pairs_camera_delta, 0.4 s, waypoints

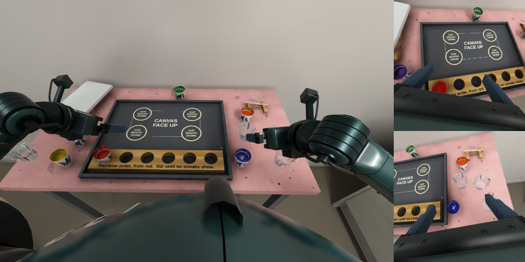R 205 13 475, -6 0 100, 99 -8 6, 110. L -274 -22 509, 22 4 97, 94 27 -23, 110. Base. Head 6 50. Camera 554, 0 -64 -77

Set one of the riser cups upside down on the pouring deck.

R: position x=-1 y=+0 z=-1 | L: position x=+0 y=+0 z=+0 | base forward=+97 left=+10 turn_left=+4.1 | head pan=-0.1 tilt=-0.1
